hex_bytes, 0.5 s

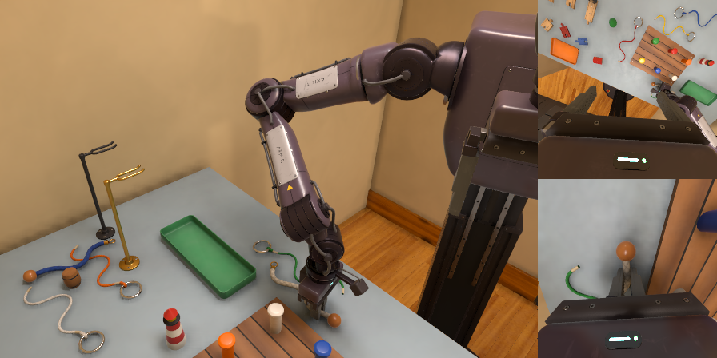R 110 743 568, 0 100 0, -60 0 -80, 11. L 257 258 310, 0 100 0, -89 0 45, 110. Base. Camera 1537, 0 56 83, 100 0 0

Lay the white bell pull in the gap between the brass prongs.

79F7D17358068187FEFFF800800800800800800000800800800
